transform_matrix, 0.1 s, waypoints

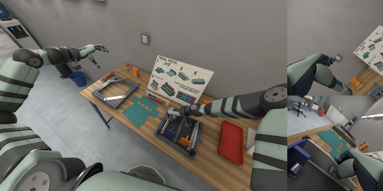R 459 -73 50, -13 12 -98, 43 90 5, 0, tips 12 32 104, 20 42 105, 5 44 104, -8 36 47. L 563 355 372, 51 -33 -79, -74 31 -60, 81, tips 13 10 103, 18 -89 104, 3 -89 105, -11 -90 102. Base. Camera 128 20 636, 64 15 -75, 23 -97 0
right matrix: -0.893 0.430 -0.133 0.459 0.415 0.901 0.122 -0.073 0.172 0.054 -0.984 0.050; gripper: 0.000; thumb: 0.012 0.032 0.104; index: 0.020 0.042 0.105; middle: 0.005 0.044 0.104; ring: -0.008 0.036 0.047
left matrix: -0.445 -0.735 0.512 0.563 -0.892 0.312 -0.328 0.355 0.081 -0.602 -0.794 0.372; gripper: 0.081; thumb: 0.013 0.010 0.103; index: 0.018 -0.089 0.104; middle: 0.003 -0.089 0.105; ring: -0.011 -0.090 0.102
base: 0.000 0.000 0.000

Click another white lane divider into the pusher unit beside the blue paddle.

right matrix: -0.892 0.430 -0.139 0.458 0.417 0.902 0.115 -0.074 0.175 0.045 -0.983 0.039; thumb: 0.015 0.052 0.095; index: 0.017 0.032 0.100; middle: 0.004 0.036 0.100; ring: -0.008 0.035 0.048
left matrix: -0.445 -0.736 0.510 0.564 -0.892 0.312 -0.327 0.355 0.081 -0.601 -0.795 0.371
base: 0.000 0.001 0.001
